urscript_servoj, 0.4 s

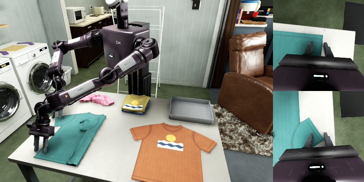R joints 72 50 -93 102 -45 -24 -77, 552 -147 817, 44 23 -87, 45 -89 -1, 36. L joints 67 -13 -49 16 -24 -59 88, 741 32 817, 45 23 -87, 44 -90 0, 36. Torso joints 704. Base. Camera 909 801 1513, -67 -55 -51, -63 78 -1
servoj([1.2562, 0.8796, -1.6310, 1.7785, -0.7819, -0.4202, -1.3432]) # right
rq_move(171) # right
servoj([1.1643, -0.2332, -0.8551, 0.2708, -0.4119, -1.0303, 1.5314]) # left
rq_move(170) # left
set_torso([0.704])
set_base([0.000, 0.000, 0.0000])

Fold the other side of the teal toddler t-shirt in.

servoj([1.2507, 0.8719, -1.6356, 1.7663, -0.7754, -0.4238, -1.3504]) # right
rq_move(199) # right
servoj([1.1715, -0.2589, -0.8436, 0.2112, -0.3615, -1.0033, 1.4826]) # left
rq_move(201) # left
set_base([0.000, 0.000, -0.0001])
